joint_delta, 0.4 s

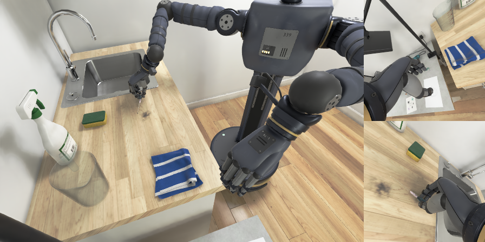R joints 18 96 -34 116 49 -70 91, 433 -529 943, 0 0 -100, 59 -81 0, 7, tips 15 34 125, 22 57 126, 4 56 125, -13 50 122, -28 52 109. L joints 94 10 -79 48 82 -65 5, 725 15 1090, 0 0 -100, -83 56 0, 55, tips 15 -12 125, 21 -82 125, 4 -82 126, -12 -83 122, -28 -84 110. Torso joints 697. Camera 972 12 1482, -61 -36 -71, -46 89 -5

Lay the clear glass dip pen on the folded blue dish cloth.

R511513513504525489485493t501512497i499493497m500497498r500499499l500500500 L500500500500500500500501t500500500i500500500m500501500r500500500
